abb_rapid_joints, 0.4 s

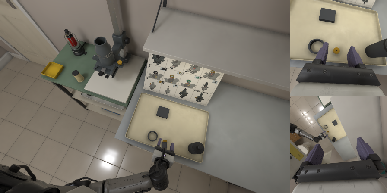R joints 125 6 -92 57 -58 100 -21, 554 18 711, 6 15 -99, 97 -23 2, 94. L joints -12 0 -55 102 -59 -67 -114, 310 -48 79, 82 6 -57, 7 -100 0, 55. Torso joints 630. Base. Head 24 66. Camera 214 24 816, 37 17 -91, 41 -91 0
T_ROB_R: MoveAbsJ [124.6,6.0,-92.5,57.2,-58.5,99.9,-20.6], vmax, fine, tool0;
T_ROB_R: g_MoveTo 94.0;
T_ROB_L: MoveAbsJ [-12.3,-0.2,-55.0,102.3,-59.0,-67.2,-114.2], vmax, fine, tool0;
T_ROB_L: g_MoveTo 54.7;
Set_torso [630.3];
Set_base [0.0,0.0,0.0];
Set_head [24.1,66.0];

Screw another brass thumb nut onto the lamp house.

T_ROB_L: MoveAbsJ [-9.8,-0.4,-53.4,96.7,-57.6,-64.2,-111.4], vmax, fine, tool0;
T_ROB_L: g_MoveTo 42.7;
